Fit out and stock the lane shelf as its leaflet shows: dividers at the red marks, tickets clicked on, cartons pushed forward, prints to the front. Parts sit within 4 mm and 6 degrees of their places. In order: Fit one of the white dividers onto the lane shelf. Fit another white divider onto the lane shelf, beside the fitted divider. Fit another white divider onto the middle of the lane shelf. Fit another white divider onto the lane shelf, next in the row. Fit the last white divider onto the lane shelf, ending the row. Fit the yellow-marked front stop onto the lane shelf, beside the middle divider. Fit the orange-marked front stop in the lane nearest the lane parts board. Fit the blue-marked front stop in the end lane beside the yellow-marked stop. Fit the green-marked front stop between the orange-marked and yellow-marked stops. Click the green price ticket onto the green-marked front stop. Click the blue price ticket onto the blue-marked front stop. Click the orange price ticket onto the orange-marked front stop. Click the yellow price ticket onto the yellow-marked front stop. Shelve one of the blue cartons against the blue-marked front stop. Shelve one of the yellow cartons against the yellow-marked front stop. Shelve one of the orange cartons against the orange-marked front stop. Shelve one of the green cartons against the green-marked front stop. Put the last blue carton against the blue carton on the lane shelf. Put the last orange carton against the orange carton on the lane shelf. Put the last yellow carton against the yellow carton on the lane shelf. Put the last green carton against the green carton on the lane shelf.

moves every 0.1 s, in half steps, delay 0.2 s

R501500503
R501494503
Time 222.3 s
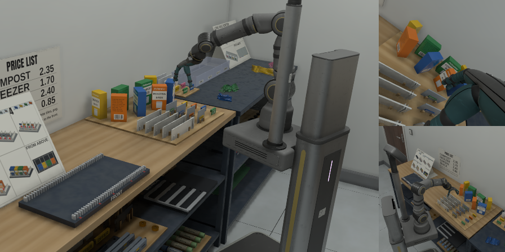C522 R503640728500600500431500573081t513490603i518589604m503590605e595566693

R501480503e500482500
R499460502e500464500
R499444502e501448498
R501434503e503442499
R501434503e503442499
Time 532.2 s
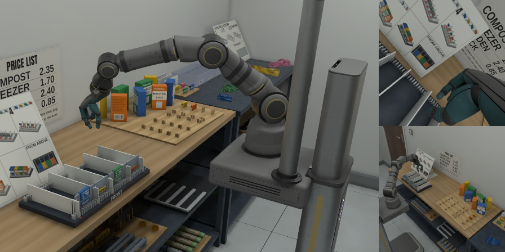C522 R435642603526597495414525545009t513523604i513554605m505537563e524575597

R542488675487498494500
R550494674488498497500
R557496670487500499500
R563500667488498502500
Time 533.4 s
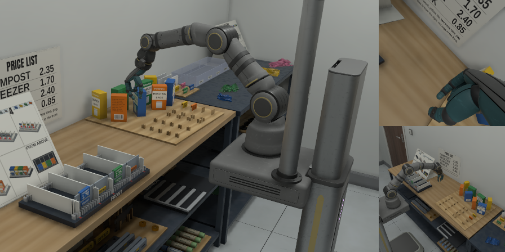C522 R463642679524595481413530539009t513523604i513554605m505537563e537574633

R616536630506502516500
R619544623508504517500
R623550618511504516500
R625560610513504514500
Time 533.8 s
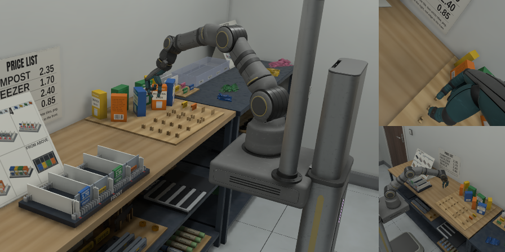C522 R480647700516597483411522540009t513523604i513554605m505537563e546575643

R628568603514504513500
R628576596514506513500
R627580589517506512500
R620580580517506512500
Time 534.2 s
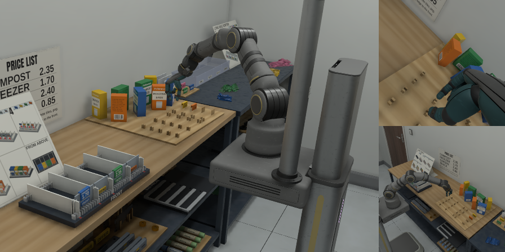C522 R499657717508599489410512543009t513523604i513554605m505537563e556578651

R611574571516506509500
R588560558512504507500
R564544543510504507500
R539526525
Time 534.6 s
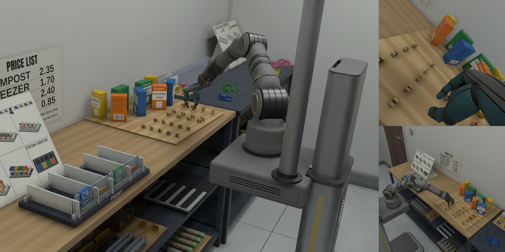C522 R518669730502600496411503546009t513523604i513554605m505537563e566585658

hold
hold
hold
hold
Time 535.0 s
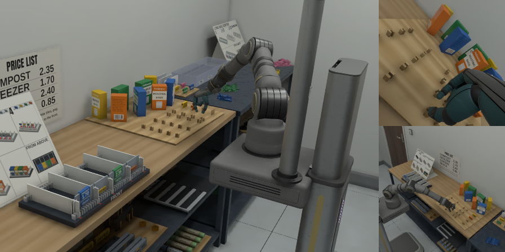C522 R524673734500600500412500547009t513523604i513554605m505537563e570588660

hold
hold
R499500497
hold
R499500497
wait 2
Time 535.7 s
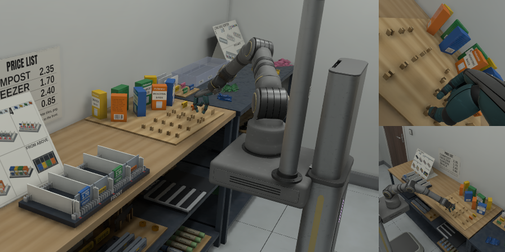C522 R524673734500600500412500547009t513523604i513554605m505537563e570588660

hold
B504494500
B512483500
B521471499
B528461499
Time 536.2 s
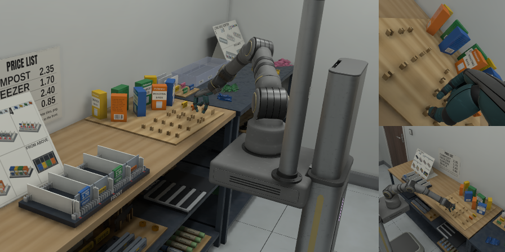C522 R524673737500600501412499547009t513523604i513554605m505537563e569587663

B532454499
B535451500
B535451500
B533455499
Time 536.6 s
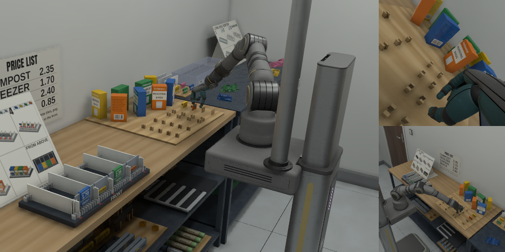C522 R521673760500600500412500547009t513523604i513554605m505537563e566587685

B528461499
B521471499
B512482500
hold
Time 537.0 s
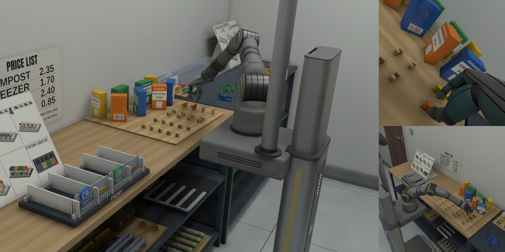C522 R517674781500600500412500548009t513523604i513554605m505537563e563587705

hold
hold
hold
hold
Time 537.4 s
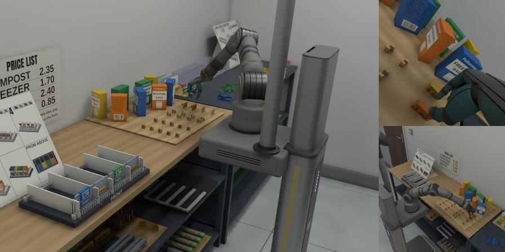C522 R517673782500600500412500548009t513523604i513554605m505537563e562587707

hold
R500510500
R501522503
R503536503
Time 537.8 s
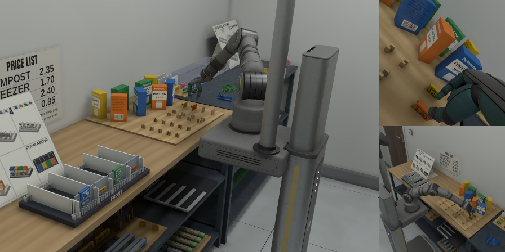C522 R517673782500600500412500548009t513523604i513554605m505537563e562588707

R503542503
R502542501
R502536501
R500524500500498500500
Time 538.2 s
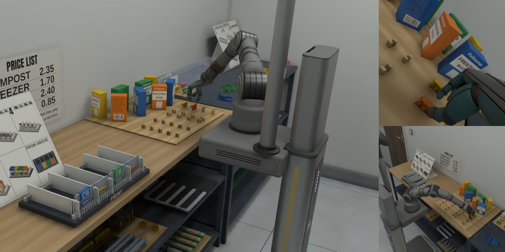C522 R517679782500600500412500547009t513523604i513554605m505537563e563591709

hold
hold
hold
hold
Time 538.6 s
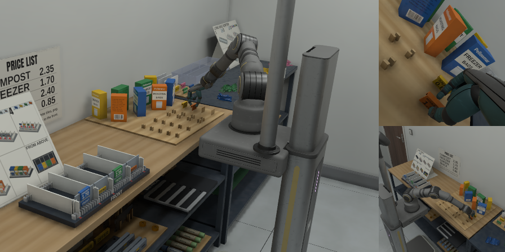C522 R518682782500600500412500547009t513523604i513554605m505537563e563594710

Rt500502500i500498500
Rt500504500i500496500
hold
Rt500503500i500496500
Rt500503500i500496500
Rt500503500i501496500
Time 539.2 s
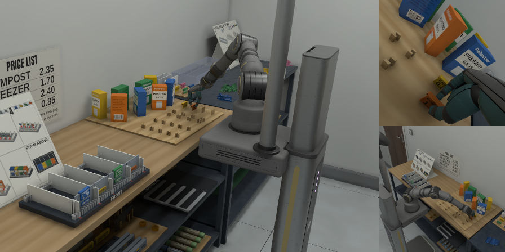C522 R518682782500600500412500547004t513527604i513551605m505537563e563594710

Rt500503500i501495500
Rt500501500i500498500
R500500500t500505499i500495498m500500498
Rt501507498i501493497m500500497
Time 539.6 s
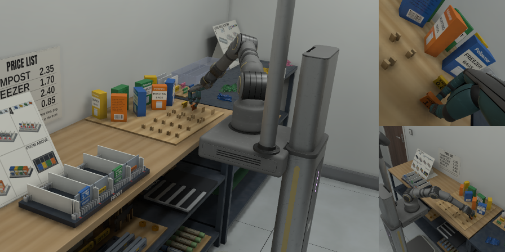C522 R518682782500600500412500547001t513529604i514548606m505537563e563594710

R500498500
R500488500t501509497i502492497m500500497
R500476500
R500462500m500500497
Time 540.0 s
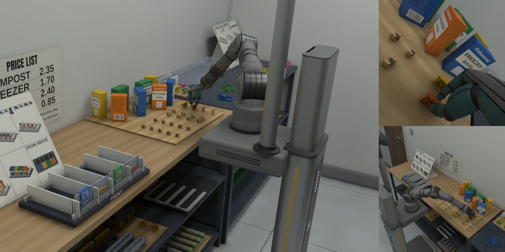C522 R518682782500600500412500547000t513529604i514547605m505537560e563593710

R500452500
R500452500
R498458499m500500498
R498472499
